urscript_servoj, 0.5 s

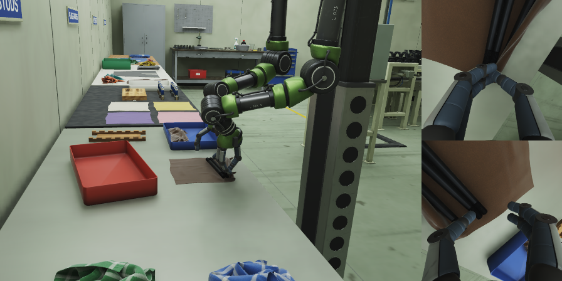R joints -28 -11 90 14 -88 50, 372 -83 864, 38 -12 -91, 83 -39 40, 56, tips 0 -37 145, 12 36 147, -12 35 147. L joints -14 -3 79 24 -112 28, 335 100 857, -3 -10 -99, -97 -25 5, 0, tips 0 3 144, 12 0 146, -12 0 146. Torso joints 830. Base. Camera 668 1257 1316, -22 -93 -29, -98 21 4
servoj([-0.4812, -0.1855, 1.5726, 0.2509, -1.5314, 0.8652]) # right
rq_move(142) # right
set_thumb([0.000, -0.037, 0.145]) # right
set_index([0.012, 0.036, 0.147]) # right
set_middle([-0.012, 0.035, 0.147]) # right
servoj([-0.2420, -0.0610, 1.3855, 0.4251, -1.9490, 0.4973]) # left
rq_move(255) # left
set_thumb([0.000, 0.003, 0.144]) # left
set_index([0.012, 0.000, 0.146]) # left
set_middle([-0.012, 0.000, 0.146]) # left
set_torso([0.830])
set_base([0.000, 0.000, 0.0000])

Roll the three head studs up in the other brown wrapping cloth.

servoj([-0.5124, -0.2239, 1.6268, 0.2506, -1.5325, 0.9040]) # right
rq_move(140) # right
set_thumb([0.000, -0.038, 0.146]) # right
servoj([-0.2424, -0.0624, 1.3879, 0.4252, -1.9491, 0.4979]) # left
set_thumb([0.000, -0.017, 0.133]) # left
set_index([0.012, 0.017, 0.136]) # left
set_middle([-0.012, 0.017, 0.136]) # left
set_base([0.000, 0.000, 0.0002])
